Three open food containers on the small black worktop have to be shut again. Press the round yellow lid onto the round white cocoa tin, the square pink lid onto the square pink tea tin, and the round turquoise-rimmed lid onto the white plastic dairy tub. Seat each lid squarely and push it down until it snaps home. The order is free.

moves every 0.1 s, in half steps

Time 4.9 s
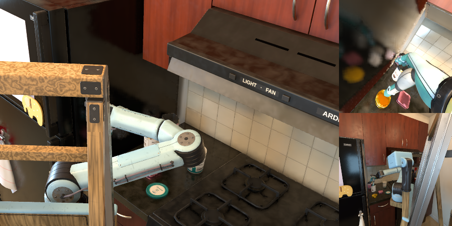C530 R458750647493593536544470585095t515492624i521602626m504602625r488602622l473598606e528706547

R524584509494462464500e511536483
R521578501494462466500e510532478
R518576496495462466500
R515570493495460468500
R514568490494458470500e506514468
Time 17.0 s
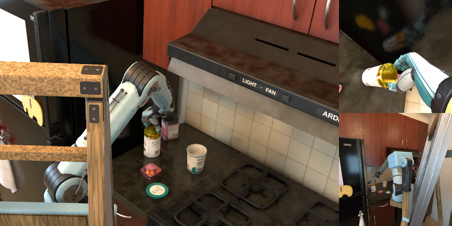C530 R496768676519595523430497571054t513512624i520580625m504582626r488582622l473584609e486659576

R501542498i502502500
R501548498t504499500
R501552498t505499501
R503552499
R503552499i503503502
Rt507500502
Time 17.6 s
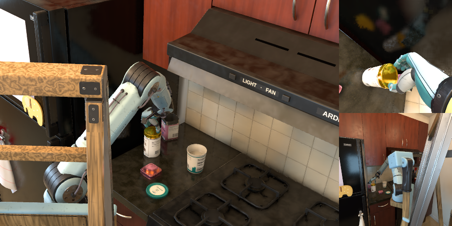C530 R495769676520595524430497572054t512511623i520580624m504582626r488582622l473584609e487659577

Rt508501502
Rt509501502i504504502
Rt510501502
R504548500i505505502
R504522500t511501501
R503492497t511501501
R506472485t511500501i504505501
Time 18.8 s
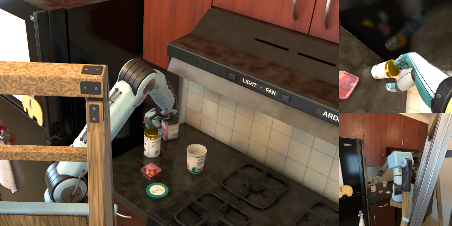C530 R500763660517596520434496575067t517506625i522588626m504588626r488588622l473588609e484652566

R523520370493512506500t497489500i499510500m500511500r500511500l500508498
R521530369493512506500t499489500i500509500m500511500r500510500l500509496
R518538372493514506500t499489499i500510499m500511499r500509500
R517546374493514506500t500491498i500509498m500510499r500508500l499510495
R516554378493512506500m500506500r500507500
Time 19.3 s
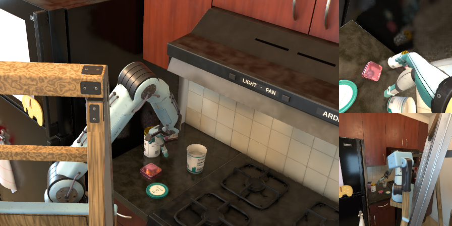C530 R504770634515598514442497581096t515490623i521604624m504605625r488604622l472602604e485649552

R512562381493512506500
R508570386493512506500i500501500
R504576393493514506500
R498578408493512506500
R494574423495510507500e554540458
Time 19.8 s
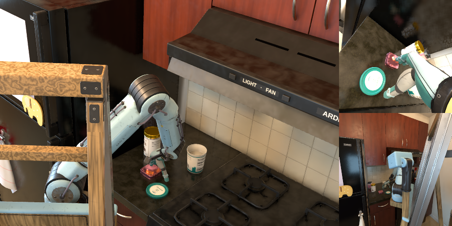C530 R506785613511599509449498586096t515488623i521606624m504606626r488607622l472604602e494653540

R493562444496508505500
R493550461497506503500
R493530478
R495514490
hold
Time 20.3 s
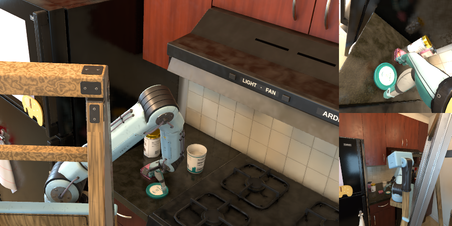C530 R505793606510599507452498588096t515488623i521606624m504606626r488607622l472604602e501660535

hold
hold
R497512497
R493526495
R493538495
R493540497
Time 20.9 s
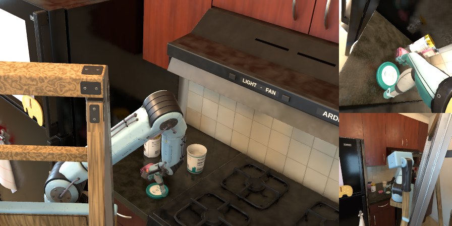C530 R504797606510599507452498588096t515488623i521606624m504606626r488607622l472604602e504663533

R494534498
R496524499
R498514499
R498508499t500508502i500494502m500498500r500498500l500499501
Ri500491502m500495500r500495500l500497502
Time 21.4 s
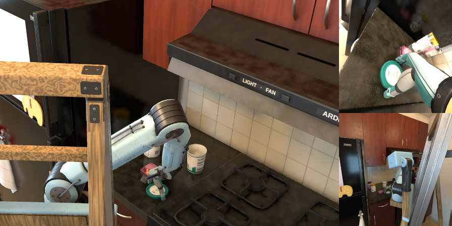C530 R504802606510599507452498588096t515490623i521603625m504606625r488606622l472604603e510669531

R499504497i500493501
Ri500497500m500495500r500496500l500496502
R499502497t500504501i500501500m500495500r500496500
Rm500494500r500496500l500498501
Rt500508502i500495501m500499501r500495500l500497501
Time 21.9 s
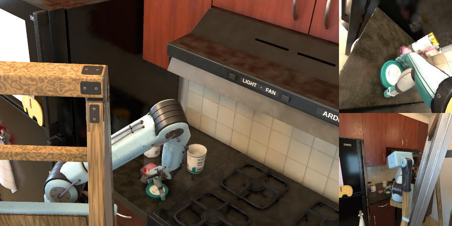C530 R504801606510599507452498588096t515491623i521602625m504601625r488599622l472599605e510669531

Rt501515503i500490502m500499501
Rt501523503i500487502m500497501
Rt501523503m500495501
hold
R500494500i499488502
R501480503m500495500
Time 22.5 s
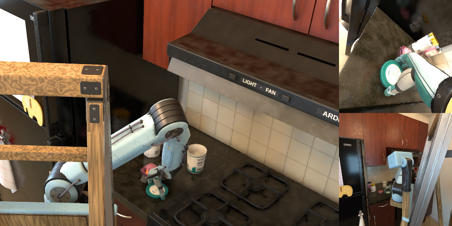C530 R504801606510599507452499588091t514494624i521600625m504601626r488596622l472596606e509668531

R510458512502502501500
R526434527503502499500
R543414544503504499500
R559404560503504497500
R570400571505504498500
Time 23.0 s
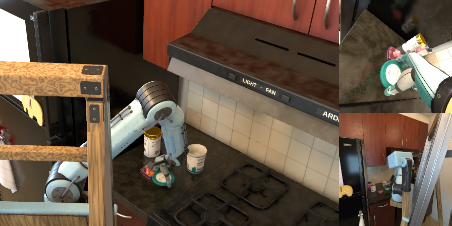C530 R511787613511599509454497589091t514494625i521601625m504601625r488596622l472596606e499658538

R576402575505504498500
R581406579505504498500
R584412583505506498500
R587420588505506498500
R592432592505506498500
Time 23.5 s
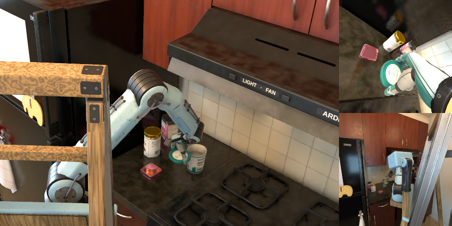C530 R527771628512599511457495590091t514494625i521601625m504601625r488596622l472596606e492653549

R591448589505504498500
R584470583503504497500
R570490569503504497500e528540551
R554506554
R535510537503502497500
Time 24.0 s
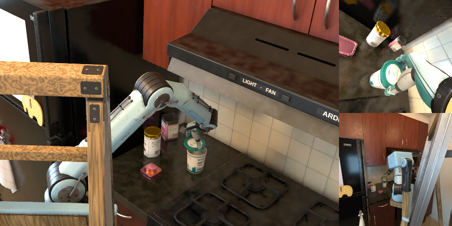C530 R543765645513598513459494591091t514494625i521601625m504601625r488596622l472596606e497660559

R518508520
hold
hold
hold
hold
R500510496501500496500
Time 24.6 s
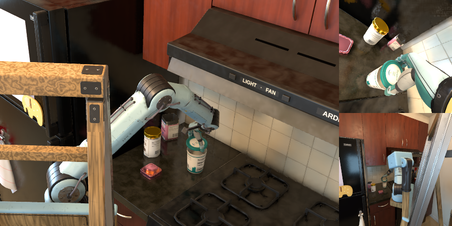C530 R546767647515598514459493591091t514494625i521601625m504601625r488596622l472596606e499662561

R499524491500500494500
R499532491t501519502i499486502r500499500
R498530495
R499524497
R498518499
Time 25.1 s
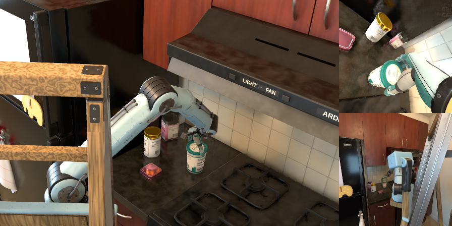C530 R546773646517598514459494591091t515494624i521600625m504601625r488596622l472596606e501664560

R499510502
R500504506
R502502507496500500500
R502502505492500504500
R501502503487500506500
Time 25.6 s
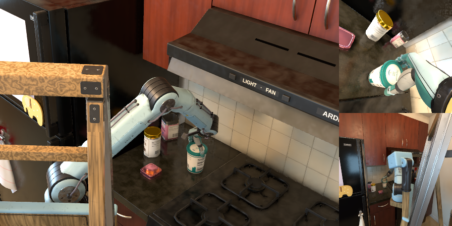C530 R547774647516598512459496591091t515494624i521600625m504601625r488595622l472596606e501666562

R499502502487502506500
R498504499
R496506499495500502500
hold
R499502497
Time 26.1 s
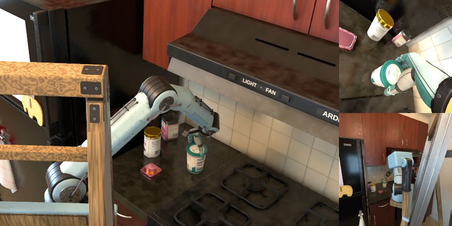C530 R547775647514599506459500591091t515494624i521600625m504601625r488595622l472596606e500667566

Rt499519502m501495501r500498500
hold
hold
R499500497t499509501i500493501m500497500r500499500
R499498497t501500500i499500500m499500500r500501500
Rt500499500i500501500m500501500l500501500
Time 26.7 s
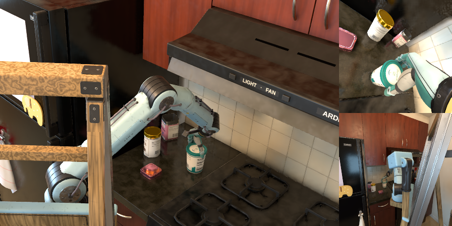C530 R547775647513599506459500591094t516493624i521602625m504602625r487596622l472596606e500667566

R501492498m500501500r500501500
R499478497t500500501i500500501m500501500r500502500l500501500
R498464499t500499500i500500501m500501500l500501499
R499464504501500503500t500496499i500503499m500503500r500505500l500504498
R501474509500500506500t500501500i500499500m500499500r500498500l500499500
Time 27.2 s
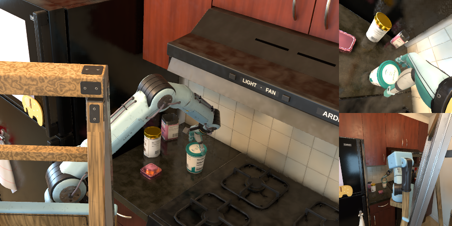C530 R547771648513599507459499591096t515491624i521603625m504604625r487599622l472598606e499665566

R501488509t500506500i500501500m500494500r500494500l500497501
R500498504t500510501m500490500r500490500l500495502
Rt500510500m500489500r500495500l500496502
R498502499m500490500r500495500
Rm500495500
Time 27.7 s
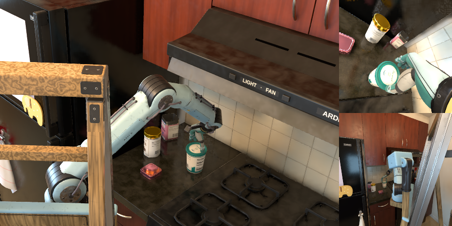C530 R547771649511599506459499591078t516503625i521603625m504590625r487589622l473590609e500666567

R496502499m501500500r500502500l500504499
Rt500505500i500498501m500499500r500503500l500503499
R497502497t499501500i499500500r500499500l500499500
Rt500502500i500497500m500497500
R499502497i500494500m500500499
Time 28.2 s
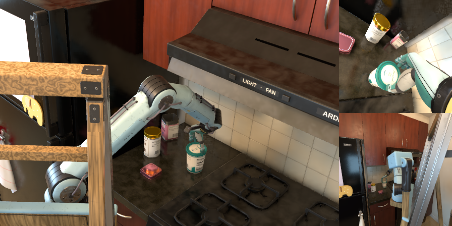C530 R547772649511599506459499591074t515506625i521600626m504590625r487588622l473590609e500666567

Ri500491500m500499500
R498502499i500491500m500499500
R496506499t500503500i500501500r500501500
R497512497t500508500i500499501m500497500r500501500
R497512497r500499500l500499501
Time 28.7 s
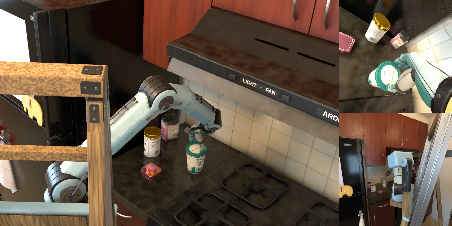C530 R547772649511599507459498591068t515509624i521595626m504589625r487589622l473590609e500667567

Ri500497500
Rt501507500i500497500
R499508497t501508500i500496500m500496500
Rt501509500r500499500l500499500
Rt501510500i500495501m500495500
R499514497
R499524497
R499534497t501506500i500497500m500496500
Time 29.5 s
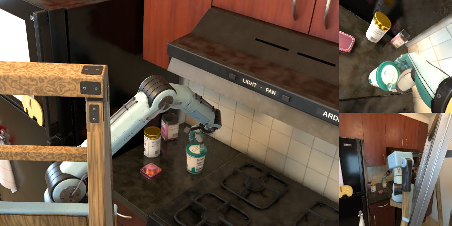C530 R547773649511599506459499591067t514510624i521595626m504589625r487587622l473588609e500667568

R499544497
R499550497
R499552497
R500554496t502509500i500497500m501497500r500499500l500499500
hold
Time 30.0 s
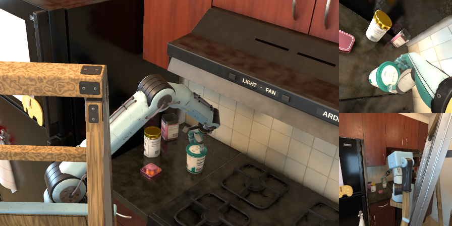C530 R547773649513599504460502592068t513507623i521593626m503588625r487586622l473588609e499667569

R502554494506498507500
hold
Rt503508501
Rt503507501i500498500
R502548494t503505501i500499500m500497500
R502520494
R501490492t503504501
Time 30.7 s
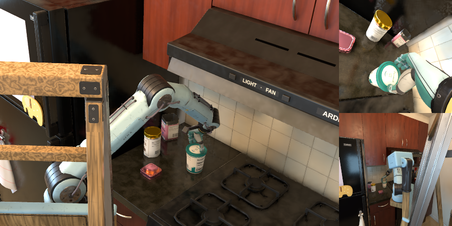C530 R547773649513599504460502592069t512508623i521594625m503588625r488586622l473587609e499667569

R489474483506494507500i500500501m501498501
R472464472507492505500t502502501e486470469
R440468454506486502500
R410484443504480500500t500494501i500495500m500502500r500504500l500502500
R389508442503476499500t500491500i500499499m500506500r500508500l500505499
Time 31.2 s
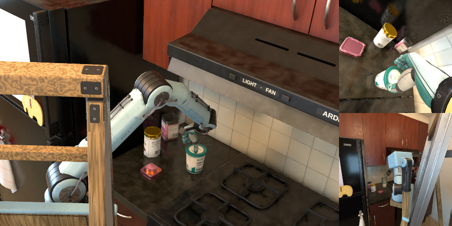C530 R537770642511599508452498588068t515507625i521591626m504588626r487588622l472589609e496661563

R381526447501474498500t500489500i500503500m500509500r500510500l500507498
R378544461501474498500t500489500i500509500m500510500r500511500l500510496
R378556472501474498500
R380566485501476498500
R384570497501476498500
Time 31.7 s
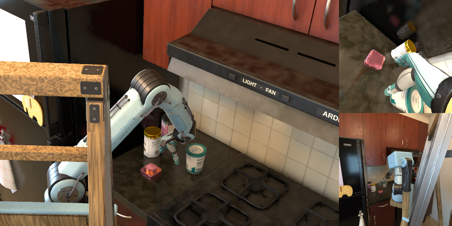C530 R513780636511599510437499578090t515494625i521600626m504599626r487600622l472599605e494657558

R397570507501478498500m500501500
R413562510501480498500e524532526
R432552511500484500500e520530527
R449538511500486500500
R467524507
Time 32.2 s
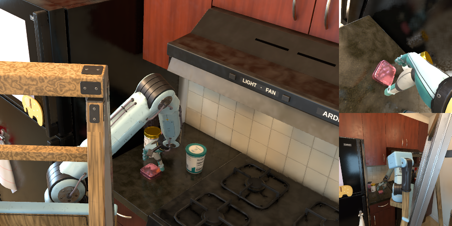C530 R498791638510599511428499570091t515494625i521600626m504600626r487601622l472600605e498663562

hold
hold
hold
hold
R498512499
R498526499
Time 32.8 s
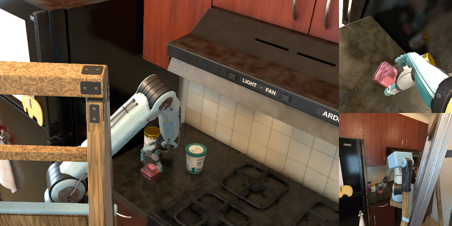C530 R497793638510599512427499569091t515494625i521600626m504600626r487601622l472600605e499664563

R496538499
R497538497
R497532497
R499524497i500499500m500499500r500499500l500499501
R498516499t500504500i500496500m500495500r500496500l500496502
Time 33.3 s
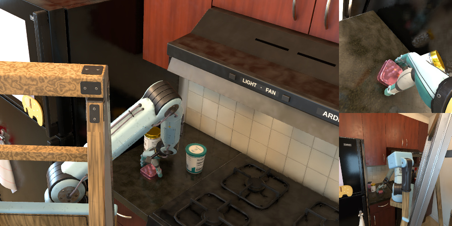C530 R497800638510599512427499569090t515494625i521599626m504599626r487600622l472599605e504670563

Rt500507500i500492500m500492500r500492500l500495502
R498504499t500509500i500491500m500496500r500491500l500497501
Rt500502500i500497500m500495500r500496500l500498501
Rt500501500i500499500m500499500r500497500l500497501
Rt501510501i500495501m500497500
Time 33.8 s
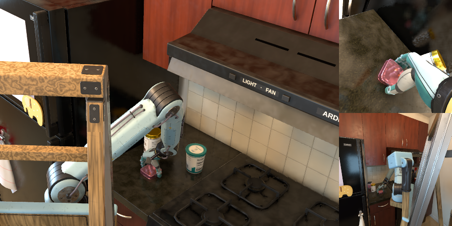C530 R497801638510599512427499569079t515499625i521594625m504593626r488591622l472592608e505671563

R499498497t501519501i500491501m500496500
Rt501521501i500490501m500495500
Ri500489500m500493499r500497500l500499501
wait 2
Ri500490501m500494500
R498490499
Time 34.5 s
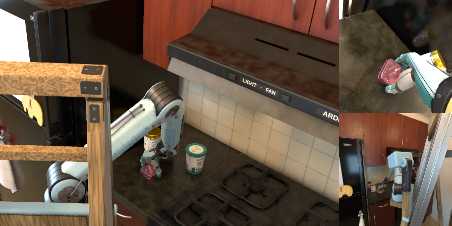C530 R497801638510599512427499569077t515501625i521593625m504593625r487590622l472591609e505671563

R498476499
R498450499503504499500
R499420502503508499500
R504394508504512500500e434424477
R511376517504514500500
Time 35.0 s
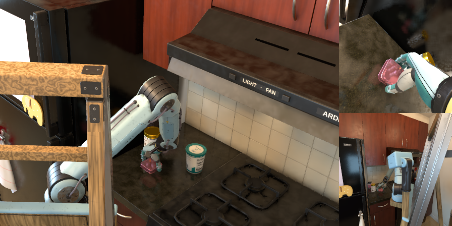C530 R497790639511599512430499571077t515501625i521593626m504593625r487590622l472590609e499663561

R519370530504516500500t499519500
R529372547504516500500
R539386568504516500500
R546404588504516500500
R553430605505516498500
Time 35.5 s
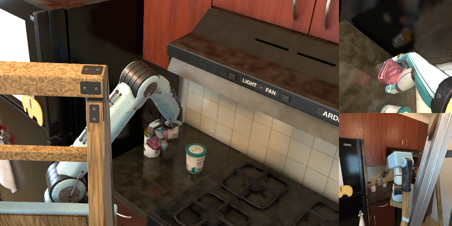C530 R504767649512598514438497578077t515502625i521593626m504593625r487590622l472590609e485651561

R555452616505516498500
R554474625505516498500
R549490631507516498500
R541502635507518498500
R534510637507518498500
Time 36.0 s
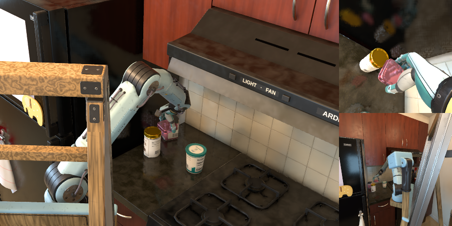C530 R515761675515598516447494585077t515502625i521593626m504593625r487590622l472590609e487659575

R525514639505518498500
R518516641505516498500
R507514635505516498500e482566600
R498512621505514498500e477560592
R492506602505512498500
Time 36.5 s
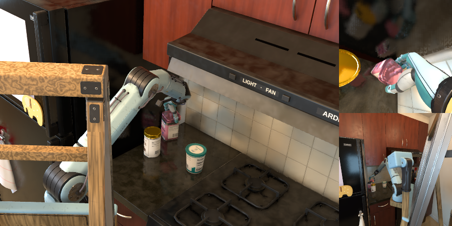C530 R519764702517597517457492590077t515502625i521593626m504593625r487590622l472590609e485672595

R488504579505510498500
R489500553
hold
R496496511
hold
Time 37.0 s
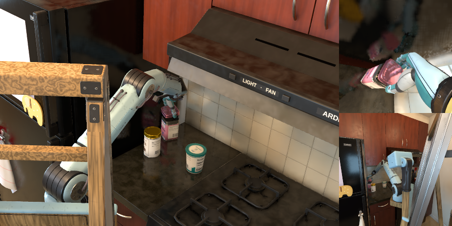C530 R517765713518597518461491592077t515502625i521593626m504593625r487590622l472590609e482677603

hold
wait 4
R500496496
hold
hold
hold
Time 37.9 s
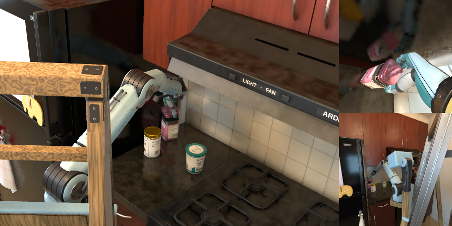C530 R517765713519597518461490592077t515502625i521593626m504593625r487590622l472590609e482677603

hold
R499510497
R500524496499500502500
R500532496
R499530497
R499524497
